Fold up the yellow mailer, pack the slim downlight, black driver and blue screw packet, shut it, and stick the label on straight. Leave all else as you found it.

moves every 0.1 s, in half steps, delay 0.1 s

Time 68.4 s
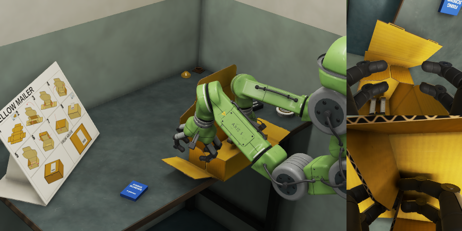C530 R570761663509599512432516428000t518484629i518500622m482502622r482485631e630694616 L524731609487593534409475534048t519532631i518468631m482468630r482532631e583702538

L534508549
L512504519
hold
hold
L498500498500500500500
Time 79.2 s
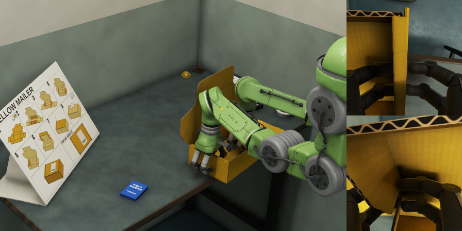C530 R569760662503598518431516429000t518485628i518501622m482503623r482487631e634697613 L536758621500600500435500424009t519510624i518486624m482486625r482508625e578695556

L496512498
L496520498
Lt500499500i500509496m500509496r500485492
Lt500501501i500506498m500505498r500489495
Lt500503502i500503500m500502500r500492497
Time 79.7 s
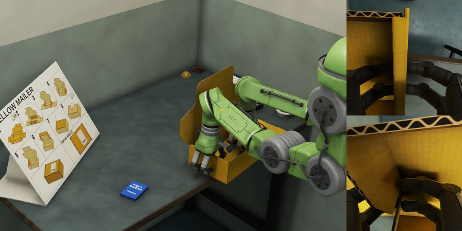C530 R569760662503598518431515429000t518485628i518501622m482503624r482487631e634697614 L536758621499600501435500424006t519507625i518485625m482485626r482507627e578695556

Lt500504503i500500501m500500501r500494498
Lm500500501r500496499
Lt500499499i500501500m500501500r500499500
Li500501499m500501499r500501500
Lt500499498i500500499m500500499r500502500
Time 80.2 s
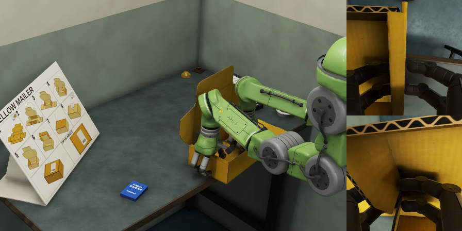C530 R569760662503598518431515429000t518485628i518501622m482503624r482487631e634697613 L535760621499600501435500424011t519511627i518484626m482484626r482506626e578696556

Lt500501499i500499499m500499499r500503500
Lt500502499i500498500m500498500r500503500
Lt500502500
Lm500498500
L500500500i500499500
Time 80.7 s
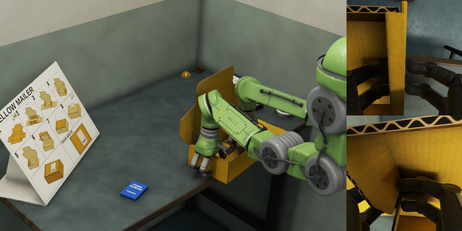C530 R569761662503598518431515429000t518485628i518501622m482503624r482487631e634697613 L536760620500600500435500424013t519511625i518482625m482482626r482510626e578696556

L504490504m500499500
L505476506
L505452506i500501500
L502430504m500501500
L500416504m500501501r500499500
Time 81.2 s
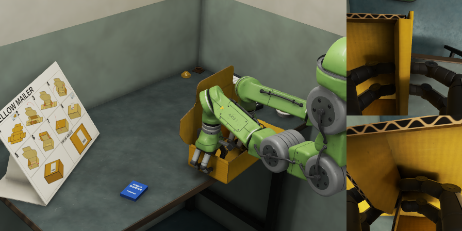C530 R569761662503598518431515429000t518485628i518501622m482503623r482487631e634697613 L536755621500600500435500424016t519512625i518481626m482480626r482511627e578694556

L503418506m500501500
L518450522498500500500i500501500m500501500r500498499
L529486535496500502500t500503501i500501501m500501501r500502500
L524514528t500505503i500500503m500500503r500506502
L509524513t500505504i500500503m500500503r500507503
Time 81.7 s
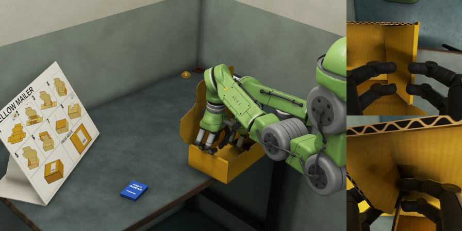C530 R569761662503598518431515429000t518485628i518501622m482503623r482487631e634697613 L540741626499600499435498424016t519513626i518482626m482482627r482512627e578687560

L500530502t500504504i500500503m500500503r500506503
L498528500i500500502
L498528498t500503502r500504502
Lt500503503
Lr500505503
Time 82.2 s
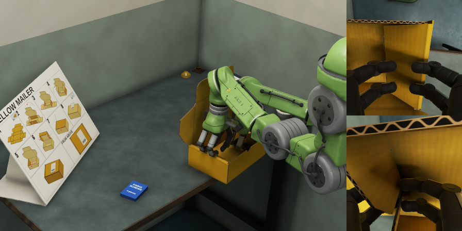C530 R569760662503598518431515429000t518485628i518501622m482503624r482487631e634697614 L541744626497600499435497424020t519517628i518481630m482481630r482516628e578688561

Lt499503505
Lr500505504
Lt499504505r500506504
L498524498t500504505r500506504
L498526498t500505506r500506504
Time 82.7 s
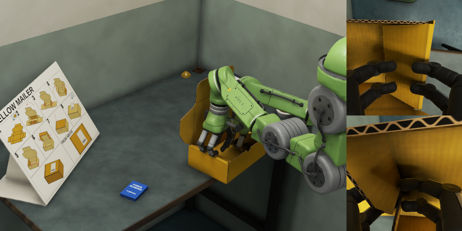C530 R569760662503598518431515429000t518485628i518501622m482503624r482487631e634697614 L541744627497600498435497424020t518517628i518481630m482481630r482517629e579688561

L500532500
L502536502
L502536500t500504505r500505503
hold
Lr500503503
